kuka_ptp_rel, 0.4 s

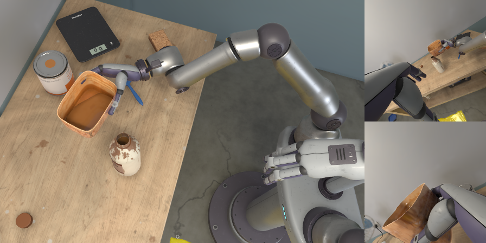R joints 2 41 88 -42 -34 88, 769 -190 1082, 50 84 -22, 86 -47 17, 98, tips 15 -4 137, 28 113 136, 5 109 139, -17 109 136. L joints -67 4 82 -39 91 53, 315 65 1296, 0 0 -100, -99 10 0, 106, tips 17 12 136, 28 -115 137, 5 -116 138, -18 -116 134. Camera 617 239 1901, -10 -41 -91, -99 3 10

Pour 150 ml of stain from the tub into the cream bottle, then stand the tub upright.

R: PTP_REL {A1 -3.73, A2 3.34, A3 0.82, A4 25.75, A5 -1.14, A6 -14.30}
R: GRIP(83.4)
R: SET_index({index_x -0.1, index_y -0.4, index_z 1.0})
